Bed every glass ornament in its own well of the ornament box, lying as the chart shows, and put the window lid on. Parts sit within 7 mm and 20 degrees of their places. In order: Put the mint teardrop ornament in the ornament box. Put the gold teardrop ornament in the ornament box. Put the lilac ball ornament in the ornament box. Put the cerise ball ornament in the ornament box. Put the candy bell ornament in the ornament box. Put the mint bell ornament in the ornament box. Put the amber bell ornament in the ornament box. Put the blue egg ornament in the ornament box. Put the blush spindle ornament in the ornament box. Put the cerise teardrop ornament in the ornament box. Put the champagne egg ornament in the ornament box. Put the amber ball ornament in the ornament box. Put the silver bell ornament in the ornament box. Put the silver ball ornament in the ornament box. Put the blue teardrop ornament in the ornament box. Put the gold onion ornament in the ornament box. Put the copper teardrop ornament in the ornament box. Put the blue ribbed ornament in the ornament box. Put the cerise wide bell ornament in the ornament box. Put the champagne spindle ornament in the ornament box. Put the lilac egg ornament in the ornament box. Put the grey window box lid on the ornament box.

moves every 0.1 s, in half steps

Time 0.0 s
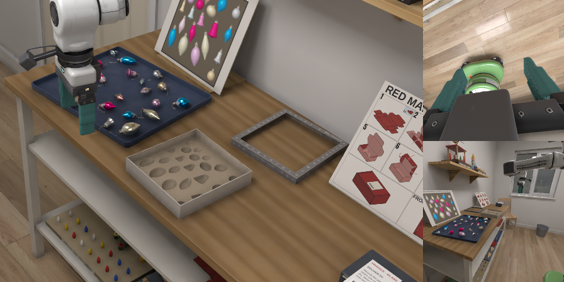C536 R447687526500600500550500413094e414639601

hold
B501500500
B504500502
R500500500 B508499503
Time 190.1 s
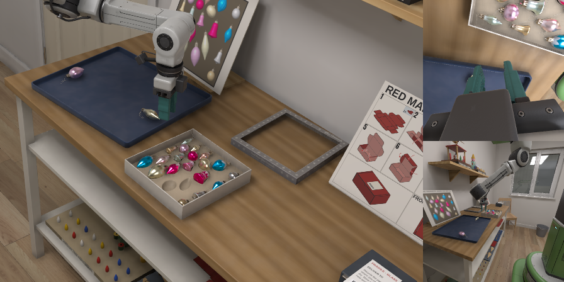C536 R488746626500600500460500409034e415683666

R447508608500578500500e432436554
R454524589500566500500
R466540565500550500500
R482542534500528500500
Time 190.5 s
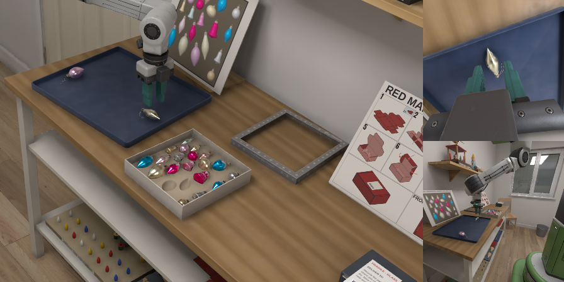C536 R479751645500600499422500437034e403673674

R493532512
R500518500
hold
hold
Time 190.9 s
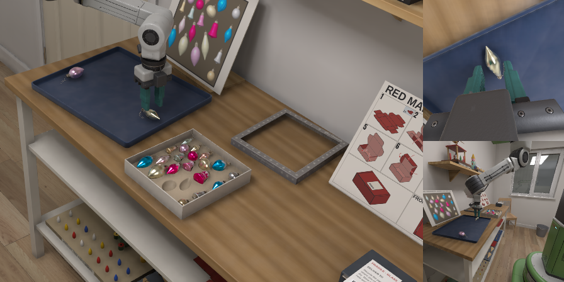C536 R478756646500600500419500441034e402674673

hold
R500498500500494500500
R501500502500486500500
R501508502500480500500
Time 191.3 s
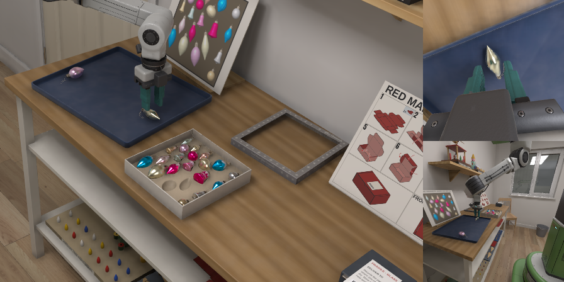C536 R478756647500600500423500436034e402675673

R501516502500476500500
R500526500500484500500
R500534500500494500497
R500530500502500499496
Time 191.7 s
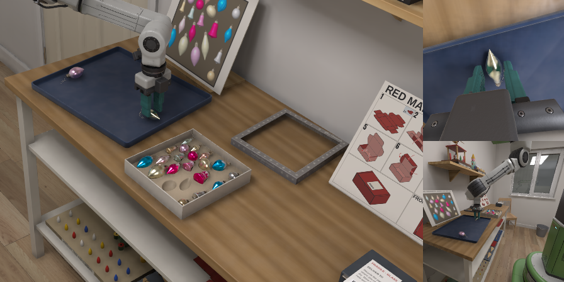C536 R478762647500600499430500429034e402679670

R500520500502500499500
hold
R499504498500500500497
R500500500
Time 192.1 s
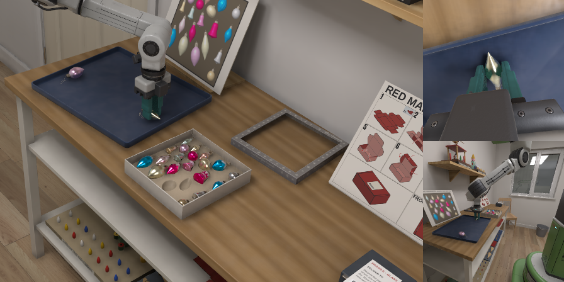C536 R478764647500600500430500429027e402680669

R500500500500500500497
hold
hold
R500468500500500500496
R501438498500500500508
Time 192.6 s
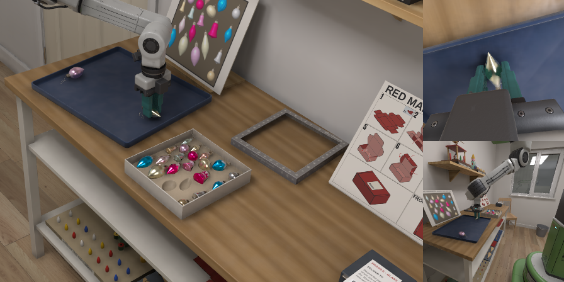C536 R478759647501600500430501429026e402679670

R505426486500506500500
R511434466501514502500e524470518
R523452431501530502500e553480510
R535472401500542500500e576494498
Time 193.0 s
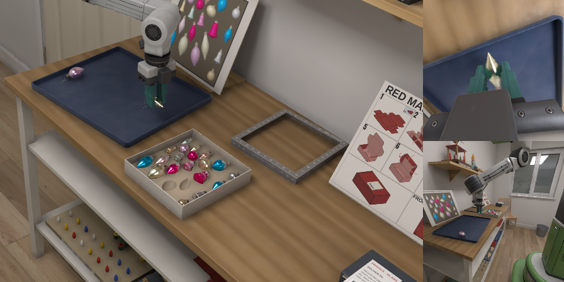C536 R481748637500600500420500440027e407674673

R541488385498548501500
R542496382498550501500
R542500381500552500500
R541500379500552500500
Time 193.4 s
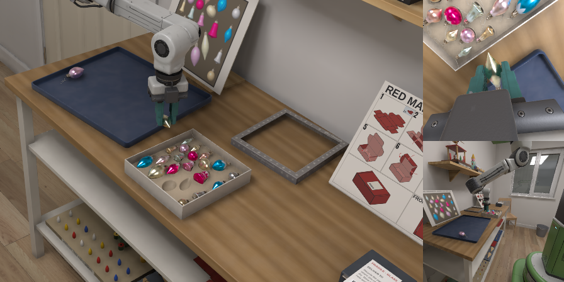C536 R490747612500600500404500474027e427675668

R542500381500552500500
R542500382499552498500
R540500381499550498500e602496434
R538500384500548500500
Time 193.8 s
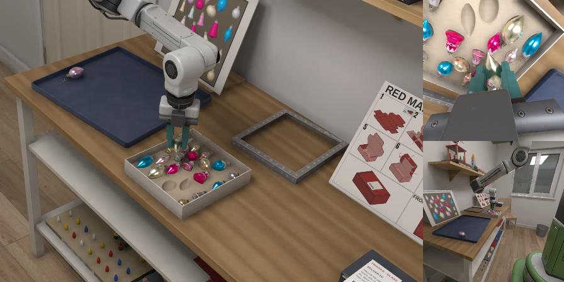C536 R498747587500600501401500510027e449676656

R534504399500544500500
R529508417498536499500
R520512445498524499500
R510512470500512500500
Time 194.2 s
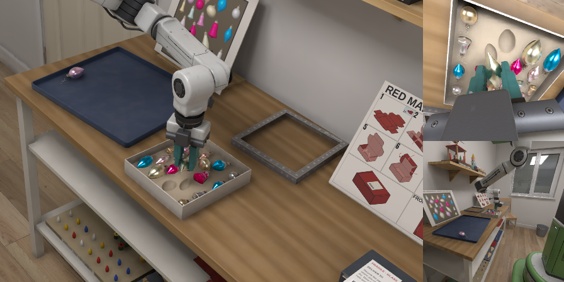C536 R504749571500600500406500533027e463676642

R504508491500504500500
hold
R500500500
hold
hold
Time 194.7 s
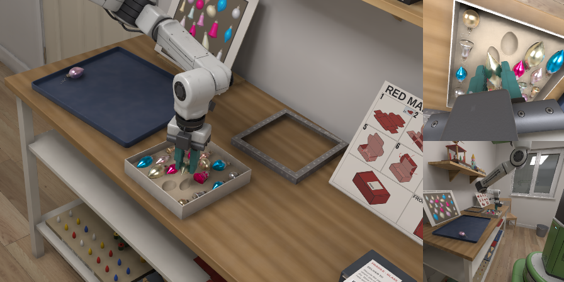C536 R504750570500600500406500534027e463676641

R501514502500504500500
R503530503500508500500
R502546501
R502552501
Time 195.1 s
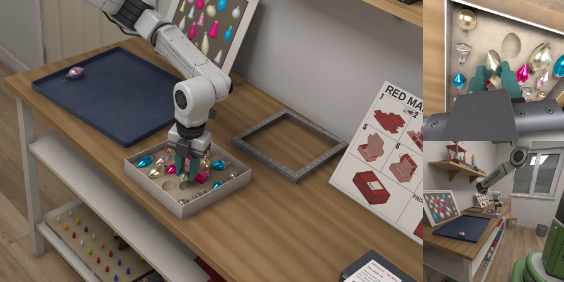C536 R504757571499600500407499537027e463678640

R500544500
R498528501499500498510
R500512500499502498504
hold
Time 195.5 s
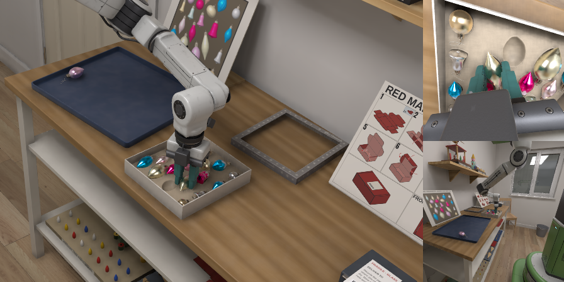C536 R504762571500600500408500538032e461681638

R500500500500500500500
R500498500
hold
hold
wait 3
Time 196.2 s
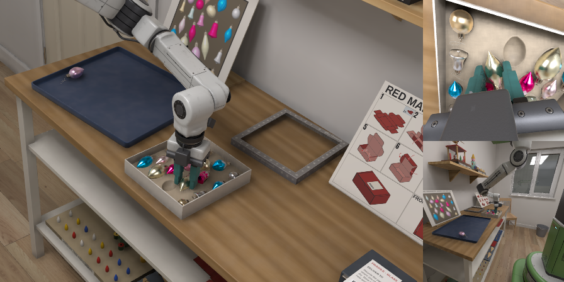C536 R504762571500600500407500538031e461681638

R500460500e510480512
R497424503500498500500e513466523
R485422521500486500500
R466446541501472502510
